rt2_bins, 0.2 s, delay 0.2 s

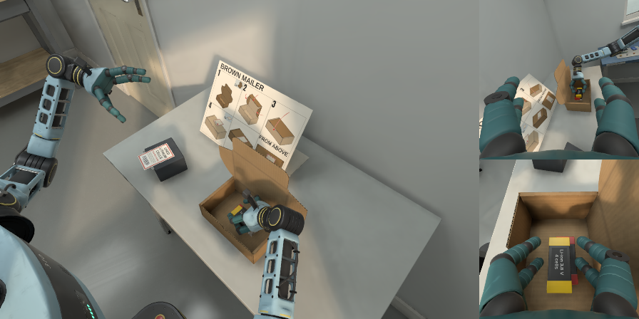R 541 -18 64, 0 71 -71, 100 0 0, 51, tips 19 -34 131, 19 34 131, -19 33 130, -19 -33 131. L 474 315 382, 35 -92 -15, -90 -29 -33, 112, tips 19 66 131, 19 -66 131, -19 -66 131, -19 66 131. Base. Camera 259 -343 852, 42 47 -77, 71 -71 -5

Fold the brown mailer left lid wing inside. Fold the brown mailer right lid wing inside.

0 125 116 149 126 127 128 136 128 128 128 128 128 128 128 128 128 128 128 128 145 111 110 148 142 124 68 128 121 128 128 134 128 128 134 128 128 122 128 128 128 128
